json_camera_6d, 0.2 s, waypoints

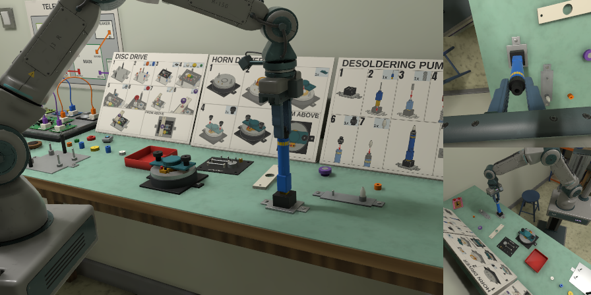R 131 -37 1126, 8 95 32, 54 -31 78, 24. Base. Camera 518, -8 -94 -32
{"arm": {"position": [0.131, -0.037, 1.126], "rotation": [-0.837, -0.113, 0.535, 0.542, -0.306, 0.783], "gripper": 0.024}, "base": [0.000, 0.000, 0.000]}

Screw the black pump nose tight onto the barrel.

{"arm": {"position": [0.132, -0.037, 1.125], "rotation": [-0.477, -0.248, 0.843, 0.876, -0.218, 0.431], "gripper": 0.016}, "base": [0.000, 0.000, 0.000]}
